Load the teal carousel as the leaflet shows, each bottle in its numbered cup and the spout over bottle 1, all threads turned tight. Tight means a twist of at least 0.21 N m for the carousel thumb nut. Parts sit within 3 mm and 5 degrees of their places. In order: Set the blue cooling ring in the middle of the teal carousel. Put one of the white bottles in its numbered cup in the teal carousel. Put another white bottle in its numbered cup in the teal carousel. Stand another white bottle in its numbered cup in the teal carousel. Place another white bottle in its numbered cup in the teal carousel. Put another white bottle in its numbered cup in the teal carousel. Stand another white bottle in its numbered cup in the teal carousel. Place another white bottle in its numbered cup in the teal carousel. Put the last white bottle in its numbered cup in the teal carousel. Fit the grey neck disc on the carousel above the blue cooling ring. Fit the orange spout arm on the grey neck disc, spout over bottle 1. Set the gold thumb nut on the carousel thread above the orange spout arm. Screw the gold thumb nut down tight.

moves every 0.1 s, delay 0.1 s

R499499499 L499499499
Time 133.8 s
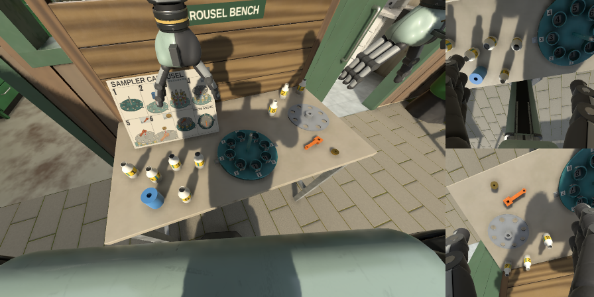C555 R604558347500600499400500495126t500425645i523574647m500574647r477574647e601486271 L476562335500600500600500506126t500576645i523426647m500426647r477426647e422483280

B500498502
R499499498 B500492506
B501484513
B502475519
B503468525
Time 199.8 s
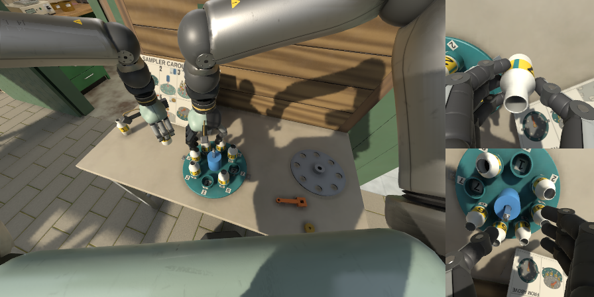C555 R488601327496600501401496486054t500464645i523534647m500535647r477535647e559506311 L442608346500600500441501581036t500526644i523480646m500472647r477482645e393517294

R547510524500496499500 L535470487499500500500e523475499
R547513523500496499500 L540477486e524483503
R548514524500496499500 L544483484e525489507
R547514524500496499500 L546489483499500499500e525494510
R546514523501497499500 L546494484e526496511
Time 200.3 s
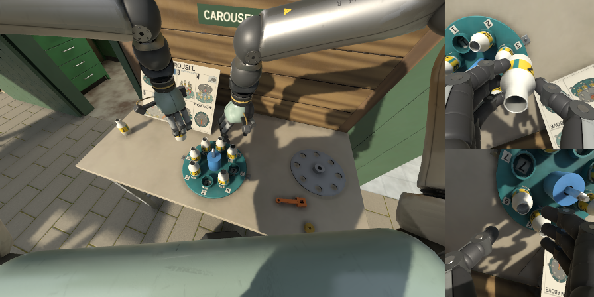C555 R514608340498600499402497478054t500464645i523534647m500535647r477535647e578509310 L462595338500600499441501581036t500526644i523480646m500472647r477482645e404505294

R546515523501497499500 L547496483
R546514524501496500500 L546496483
R546514524500496500500 L546496483
R546513523500496499500e520517499 L547497483
R546513523501496499500 L546500483499500499500
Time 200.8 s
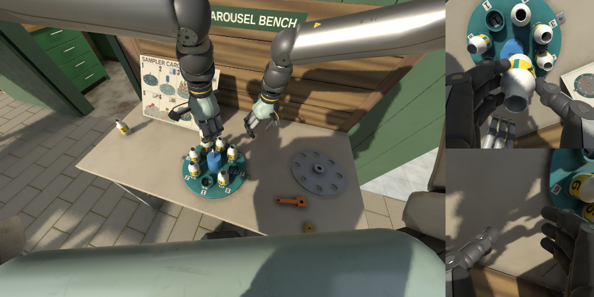C555 R539616354498600499404498471054t500464645i523534647m500535647r477535647e591515308 L488593330501600498441502581036t500526644i523480646m500472647r477482645e420503299

R545514523501496499500e516518500 L542508484
R545514524501496499500e514520501 L539517485
R544513523501497499500 L529529489500500499500
R544513523501497499500e506517503 L519539492e519522513
R543513523500496499500e504519504 L508543495e512524513
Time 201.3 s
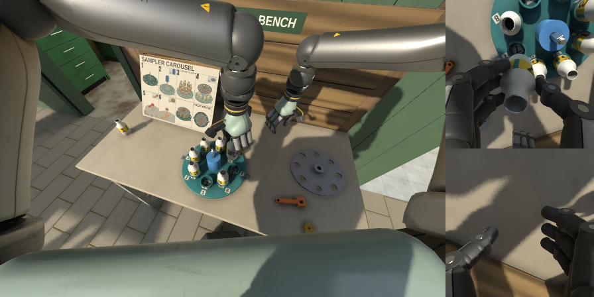C555 R564624367499600500407499464054t500464645i523534647m500535647r477535647e600524307 L508603323501600497441503581036t500526644i523480646m500472647r477482645e437508305

R541512521500496499500 L502542497500500499500e507525513
R532509516501497499500 L499533498e504520510
R522506511501498499500e498510504 L498523498
R511502504e498509504 L499510498
R503499500
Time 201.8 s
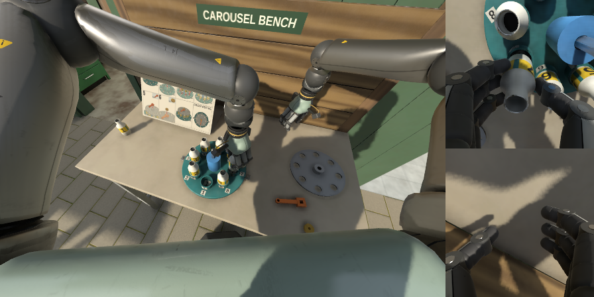C555 R583630376500600500409499459054t500464645i523534647m500535647r477535647e602531308 L510621322502600497441504581036t500526644i523480646m500472647r477482645e442519310

L499499499
hold
hold
hold
R498499499 L498499499
R497499498 L497499499
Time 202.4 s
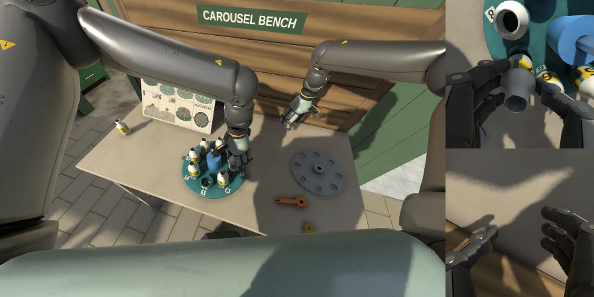C555 R583630377500600500409500459054t500464645i523534647m500535647r477535647e602532309 L510622322502600497441503581036t500526644i523480646m500472647r477482645e442519311

R497499498
hold
hold
hold
L500501498
L500504498499500501500
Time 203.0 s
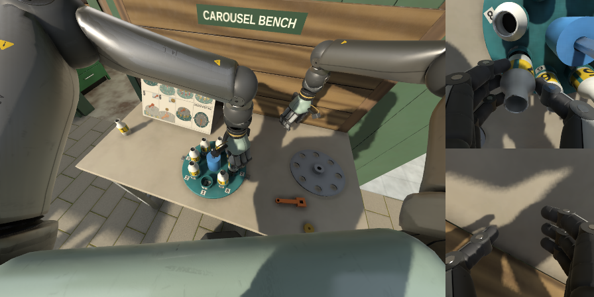C555 R582630377500600500409500459054t500464645i523534647m500535647r477535647e602532309 L509622322502600497441503581036t500526644i523480646m500472647r477482645e441519311

L500505499
L500505499
L499507499
L499508499
L499507499
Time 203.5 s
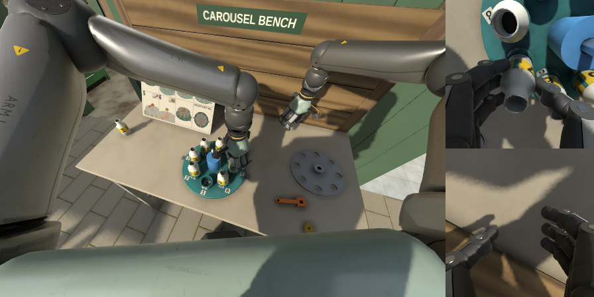C555 R582630377500600500409500459054t500464645i523534647m500535647r477535647e602532309 L510625322501600496441504581036t500526644i523480646m500472647r477482645e443522311

L499507498
L499505498
hold
L499499499
hold
Lt500494499m500510497r500501500
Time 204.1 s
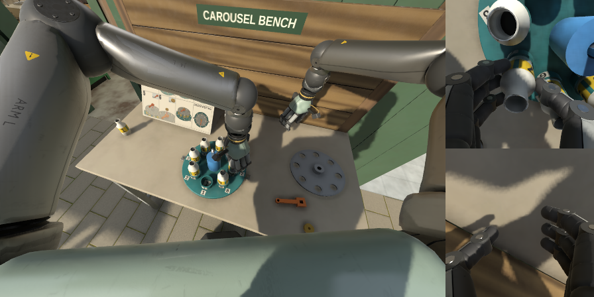C555 R582630377500600500409500459054t500464645i523534647m500535647r477535647e602532309 L510628322501600496441504581036t500526644i523480646m500472647r477482645e443524312

L499503499t500498500i500501500m500504499
L499506499t500500499i500499500m500499500r500499500
L499506499t500500499
L499504499t500501500i500498500m500499500r500498500
L500502498t500501500m500499500r500498500
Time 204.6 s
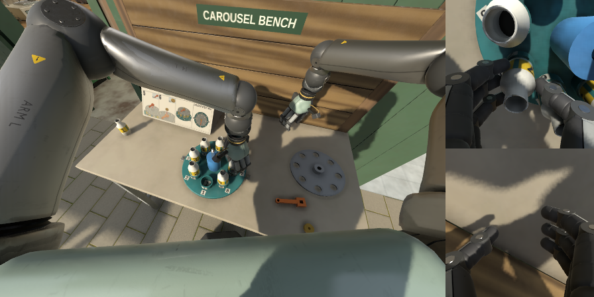C555 R582630377500600500409500459054t500464645i523534647m500535647r477535647e602532309 L510631322501600496441504581039t500527644i523479646m500470647r477481645e444525313

Lt500503500i500497500m500497500r500496500
L500499498t500508500i500491500m500494500r500490501
L500497498t500503500i500495500m500499500r500494501
L500488498t500504500i500493500m500498499r500493501
L498476498t500505501i500493501m500496500r500492501
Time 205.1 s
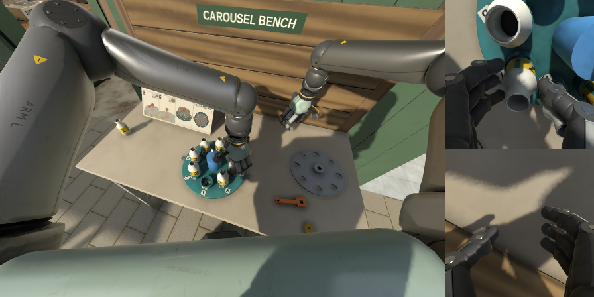C555 R582630377500600500409500459054t500464645i523534647m500535647r477535647e602532309 L510630321501600496441504581048t500532644i523472646m500466647r477473646e444525313

L494462500m500497500
L488452502501500500500t500503500i500496500m500499500r500495500e486470487
L478451504i500498500m500501500e478469485
L467458506e470475485
L457470509
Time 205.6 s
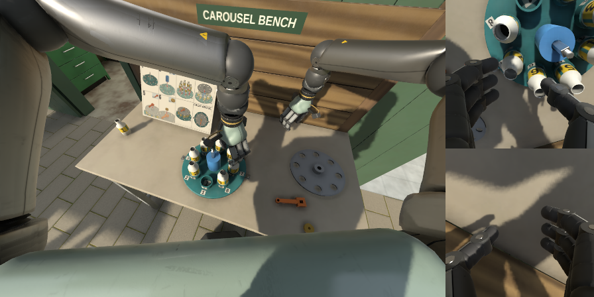C555 R582630377500600500409500459054t500464645i523534647m500535647r477535647e602532309 L503608323501600497441503581054t500536645i523466647m500464647r477466646e436512307

L451483510
L447494512
L445501512500500501500
L445505511501500501500e464502488
L446506511e465503487
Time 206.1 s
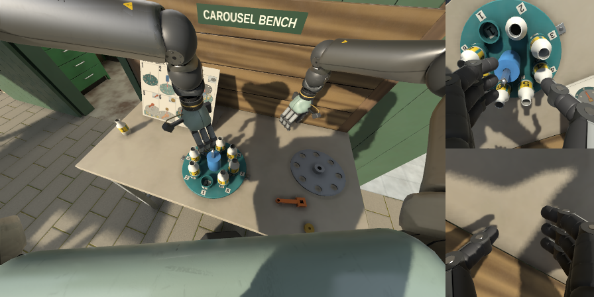C555 R582630377500600500409500459054t500464645i523534647m500535647r477535647e602532309 L476602329501600497441503581054t500536645i523466647m500465647r477465646e413508300

L446507510e467506487
L446507511e469507486
L447506511e472507486
L447506511e474508486
L447507511501500501500e476508486
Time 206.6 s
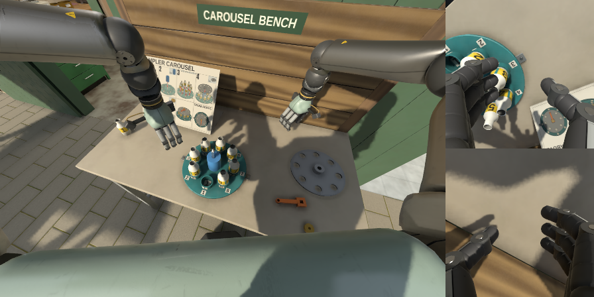C555 R583630377500600500409500459054t500464645i523534647m500535647r477535647e602532309 L446606336501600498441503581054t500536645i523466647m500465647r477465646e394511292

L447507511e479509487
L446506511e482508488
L446506511
L447506511
L446507511
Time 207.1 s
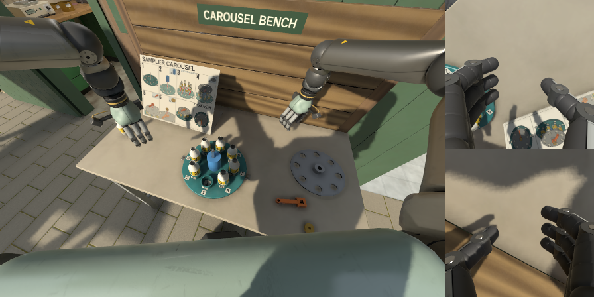C555 R583630377500600500409500459054t500464645i523534647m500535647r477535647e603532309 L417610343501600498441502581054t500536645i523466647m500465647r477465646e382515283

L447507511
L447506511501500501500e495505498
L447506511e496509501
L448506511e496515504
L447507511
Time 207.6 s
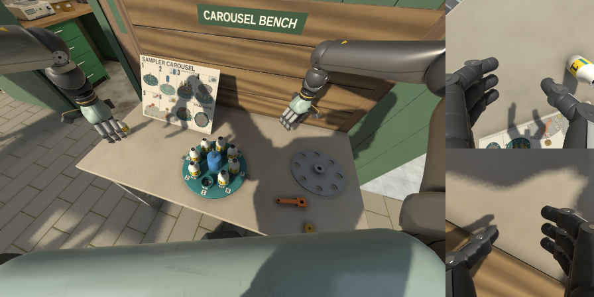C555 R583630377500600500409500459054t500464645i523534647m500535647r477535647e603532309 L387614350501600499441502581054t500536645i523466647m500465647r477465646e376520280

L448506511
L449506511e505515514
L452505510e508516517
L462504507e510513517
L475503505501500501500
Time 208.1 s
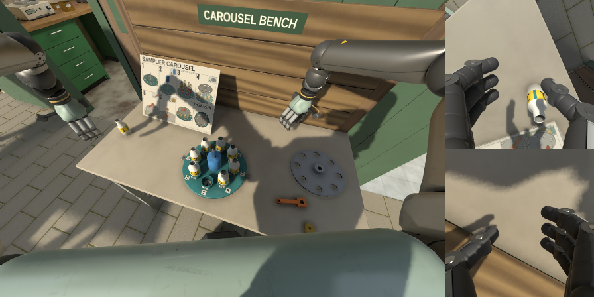C555 R583630377500600500409500459054t500464645i523534647m500535647r477535647e603532309 L360618356501600499441501581054t500536645i523466647m500465647r477465646e377528285

L487501502
hold
hold
hold
hold
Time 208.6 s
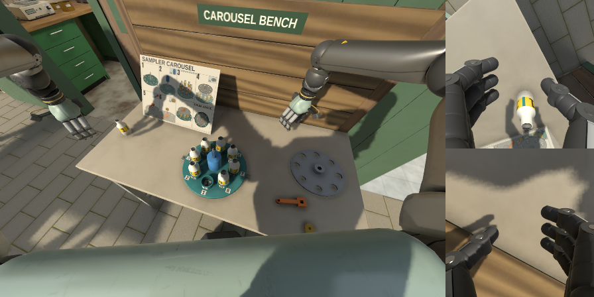C555 R583630377500600500409500459054t500464645i523534647m500535647r477535647e603532309 L354619357500600500441500581054t500536645i523466647m500465647r477465646e378530288

hold
L502499498
L503499498
hold
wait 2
B498503496
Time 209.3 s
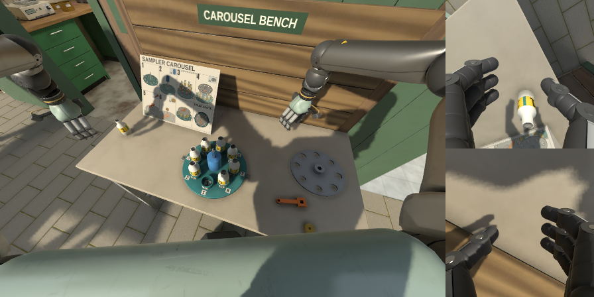C555 R583630377500600500409500459054t500464645i523534647m500535647r477535647e603532309 L355619357500600500441500581054t500536645i523466647m500465647r477465646e378530287

B493511484
B485523467
B478534452
B473542441
B471547435
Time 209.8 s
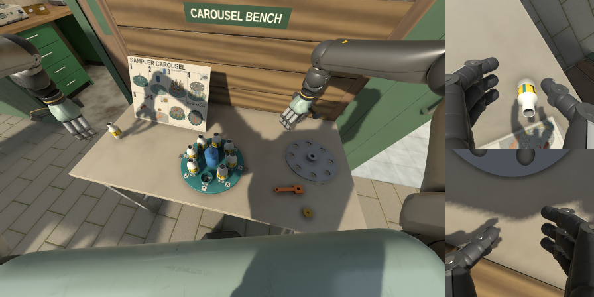C556 R582630376500600500409500459054t500464645i523534647m500535647r477535647e602532312 L355619356500600500441500581054t500536645i523466647m500465647r477465646e377530285

B471547435
B473544437
B477537446
B483528460
B489517476
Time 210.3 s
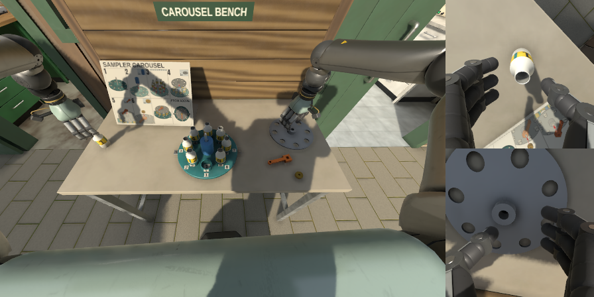C555 R583630377500600500409500459054t500464645i523534647m500535647r477535647e603532312 L355619358500600500441500581054t500536645i523466647m500465647r477465646e380530288

hold
hold
hold
hold
hold
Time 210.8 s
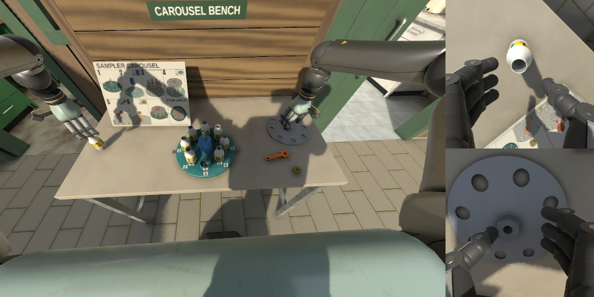C556 R583631377500600500409500459054t500464645i523534647m500535647r477535647e602532308 L355619357500600500441500581054t500536645i523466647m500465647r477465646e378530287

hold
hold
hold
hold
L500509497
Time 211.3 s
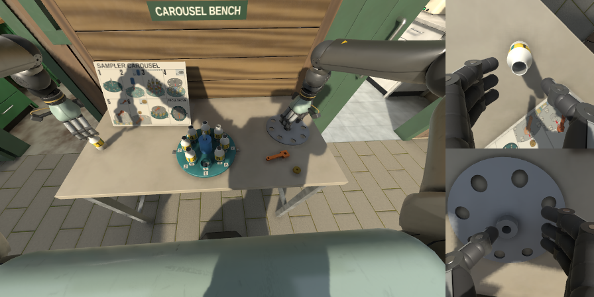C555 R583630377500600500409500459054t500464645i523534647m500535647r477535647e603532309 L355619357500600500441500581054t500536645i523466647m500465647r477465646e378530287

L498520496e498517504
L497525496e497520503
L497524496t500498500i500502500m500502500r500501500e497519502
L499522497t500495500i500505500m500506500r500505500
L500517498t500492500i500509500m500509500r500508500
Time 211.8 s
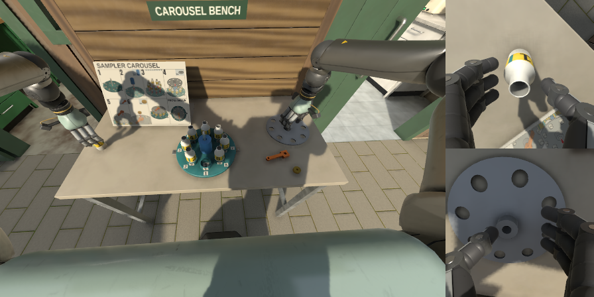C555 R583630377500600500409500459054t500464645i523534647m500535647r477535647e603532309 L354630356500600500441500581053t500536645i523466647m500466647r477466646e376537287

L501509499t500489500i500511500m500511500r500511500
Li500503499m500503499r500507500
Lt500497499i500502499m500502499r500501500
Lt500495498i500502499m500505498r500501499
Lt500492497i500504499m500509498r500502499
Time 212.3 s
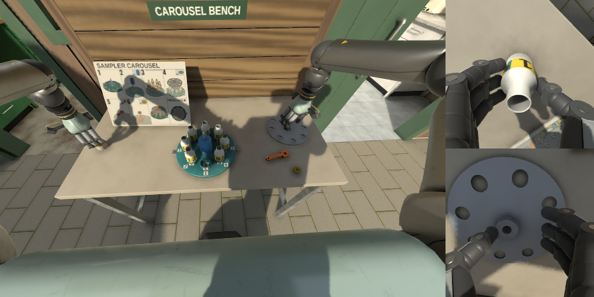C555 R583630377500600500409500459054t500464645i523534647m500535647r477535647e603532309 L353634356500600500441500581037t500527645i523475646m500472647r477475646e376540288

Lt500492498
L501498498t500492498i500504499m500509498r500503499
Li500503500m500510499r500503500
Lt500492498i500503500m500511498
hold
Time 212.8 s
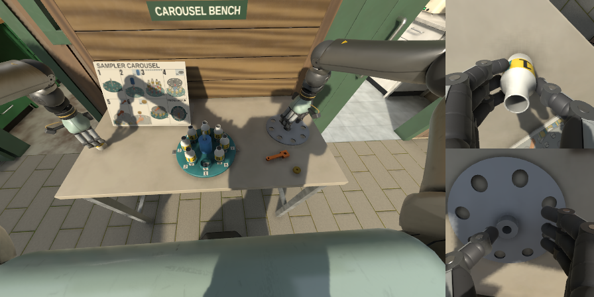C555 R583630377500600500409500459054t500464645i523534647m500535647r477535647e603532309 L354634356500600500441500581035t500525644i523479646m500472647r477479645e376540287

Li500503499m500512497r500501500
hold
R502502503 L502493498
R505506511 L505483498
R507510516e483517514 L517478496
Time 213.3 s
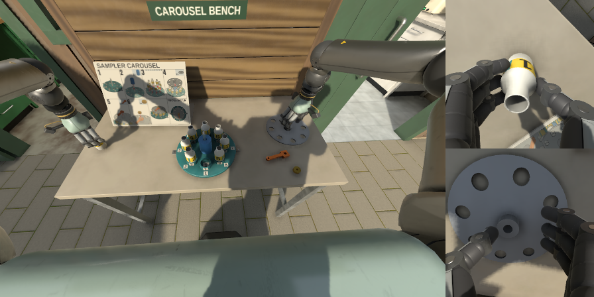C555 R583631378500600500409500459054t500464645i523534647m500535647r477535647e602532309 L354632356500600500441500581035t500526644i523479645m500473647r477480645e376539287

R508511517e482519514 L534479492
R506508512e484513511 L545482489
R503503505e492507505 L550484488
L551486487
L553486488
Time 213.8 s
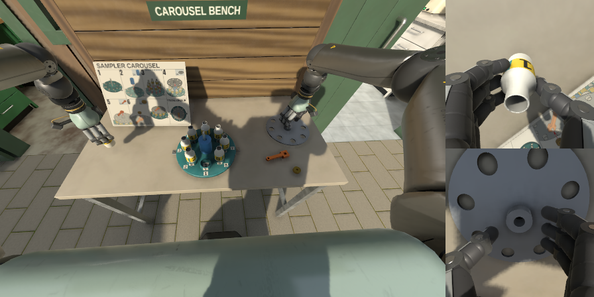C555 R586635385500600500409500459054t500464645i523534647m500535647r477535647e596539314 L375623351500600500441500581035t500526644i523479645m500473647r477480645e372533280

R501499499 L551487489
L551488489499500499500e510486507
L551488488
L552487487e514484510
L551487488499500499500e517483512
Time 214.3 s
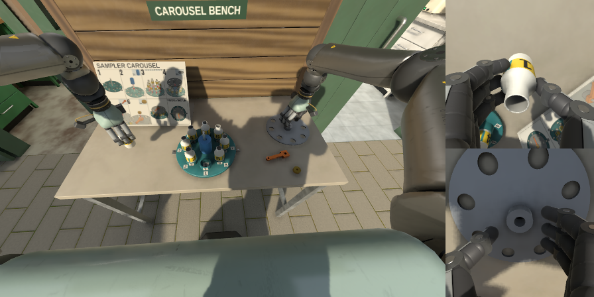C555 R586635385500600500409500459054t500464645i523534647m500535647r477535647e596539314 L403616345500600499441501581035t500526644i523479645m500473647r477480645e374527280

L551487488e518486514
L551487488e519488515
L551487488e524482514
L552487488499500499500e527482515
L551487488e526487516
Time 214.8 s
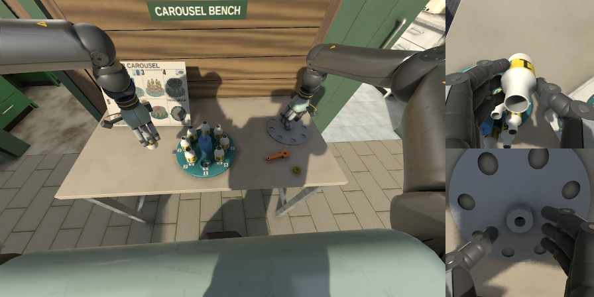C555 R586635385500600500409500459054t500464645i523534647m500535647r477535647e596539314 L431609339500600498441501581035t500526644i523479645m500473647r477480645e383517286

L551487488e527490517
L550488488e529490516
L552488488e535483513
L551489488499499499500e536484512
L550496488e534493515
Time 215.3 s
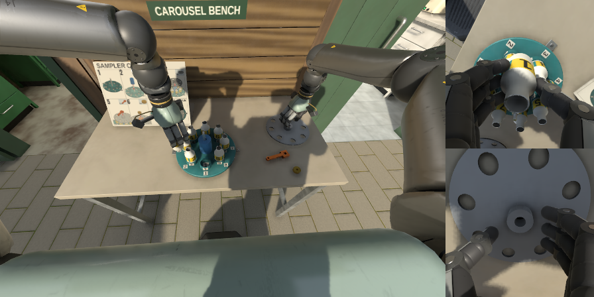C555 R586635385500600500409500459054t500464645i523534647m500535647r477535647e596539314 L459603333500600497441502581035t500526644i523479645m500473647r477480645e399509294

L548508489e533504519
L538524491e529513521
L524537494e519524521
L511539496500500499500e509530519
L503531497e503524513
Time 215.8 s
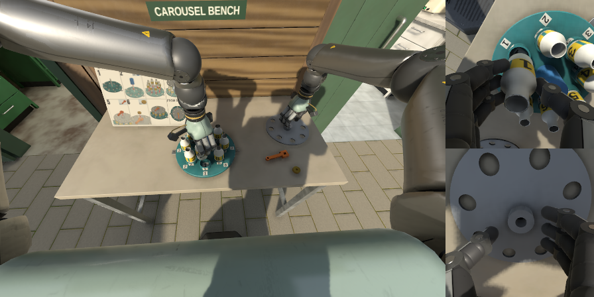C555 R585635385500600500409500459054t500464645i523534647m500535647r477535647e595539314 L479614329500600496440503580035t500526644i523479645m500473647r477480645e415513304

L499519498e502514507
Le499505502
hold
L499499499
hold
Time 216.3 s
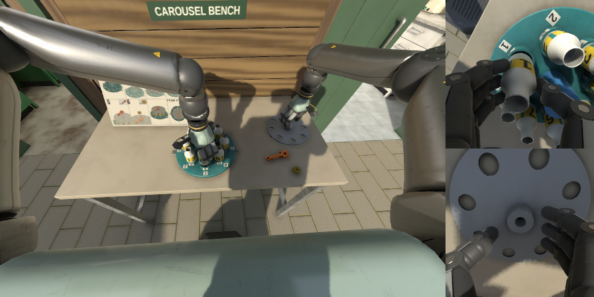C555 R586635385500600500409500459054t500464645i523534647m500535647r477535647e595539314 L480621329501600496440503580035t500526644i523479645m500473647r477480645e416519307

hold
hold
L498499499
L497499500
hold
L499500499
